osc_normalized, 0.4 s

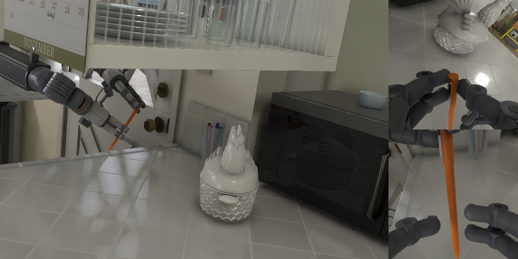R 694 79 1048, -1 84 -54, 99 -6 -12, 23, tips 0 -21 130, 12 18 130, -12 19 131. L 699 133 1121, 83 17 -53, 44 -79 43, 5, tips 0 11 145, 12 -10 146, -12 -11 147. Camera 1768 -738 1436, -66 70 -26, 70 71 13

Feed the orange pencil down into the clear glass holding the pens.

[0.005, -0.232, 0.148, 0.000, 0.000, 0.000, 0.40, 0.000, 0.000, 0.000, 0.000, 0.000, 0.000, 0.000, 0.000, 0.000, 0.101, 0.242, 0.202, 0.158, 0.002, 0.013, 1.00, 0.000, 0.000, 0.000, 0.000, 0.000, 0.000, 0.000, 0.000, 0.000]
